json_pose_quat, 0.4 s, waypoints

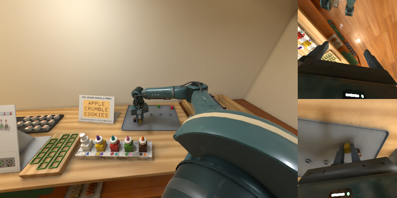R 471 -398 38, 0 0 -100, 47 88 0, 20. L 317 156 280, 0 0 -100, 0 100 0, 110. Base. Head -48 32. Camera 90 -67 515, 57 -63 -52, -74 -67 0
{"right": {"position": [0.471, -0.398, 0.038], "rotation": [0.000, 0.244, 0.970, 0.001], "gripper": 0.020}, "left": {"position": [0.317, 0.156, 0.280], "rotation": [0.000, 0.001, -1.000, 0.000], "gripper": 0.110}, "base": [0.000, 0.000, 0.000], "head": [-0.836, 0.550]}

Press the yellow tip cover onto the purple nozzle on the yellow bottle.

{"right": {"position": [0.471, -0.328, 0.137], "rotation": [0.001, 0.248, 0.969, 0.001], "gripper": 0.000}, "left": {"position": [0.316, 0.156, 0.280]}}
